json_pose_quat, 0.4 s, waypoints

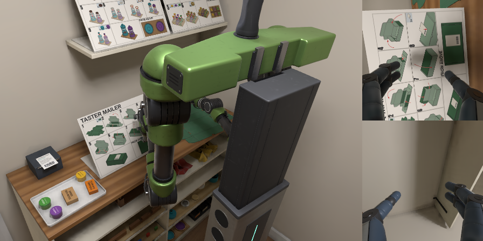R 601 -260 1149, 94 3 33, -33 12 94, 90, tips 0 -54 145, 12 53 146, -12 53 146. L 517 74 1036, 80 -14 -59, -58 11 -81, 89, tips 0 54 146, 12 -53 146, -12 -53 146. Base. Camera -473 600 1845, 65 -51 -56, -58 -81 6
{"right": {"position": [0.601, -0.260, 1.149], "rotation": [0.605, 0.376, 0.442, 0.546], "gripper": 0.090, "thumb": [0.000, -0.054, 0.145], "index": [0.012, 0.053, 0.146], "middle": [-0.012, 0.053, 0.146]}, "left": {"position": [0.517, 0.074, 1.036], "rotation": [0.292, -0.571, 0.684, -0.347], "gripper": 0.089, "thumb": [0.000, 0.054, 0.146], "index": [0.012, -0.053, 0.146], "middle": [-0.012, -0.053, 0.146]}, "base": [0.000, 0.000, 0.000]}

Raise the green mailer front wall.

{"right": {"position": [0.575, -0.233, 1.048], "rotation": [0.389, 0.528, 0.629, 0.418]}, "left": {"gripper": 0.090}}
